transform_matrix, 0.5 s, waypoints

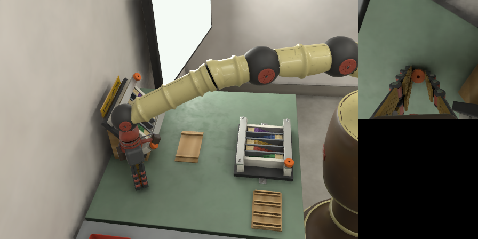R 830 274 23, 0 0 -100, 51 -86 0, 27. Base. Camera 451 1081 1022, 20 -73 -65, -98 -19 -8
matrix: 0.862 0.507 -0.003 0.830 0.507 -0.862 0.002 0.274 -0.002 -0.003 -1.000 0.023; gripper: 0.027
base: 0.000 0.000 0.000

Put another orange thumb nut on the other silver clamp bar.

matrix: 0.643 0.765 -0.005 0.814 0.765 -0.644 -0.001 0.268 -0.004 -0.003 -1.000 0.083; gripper: 0.018
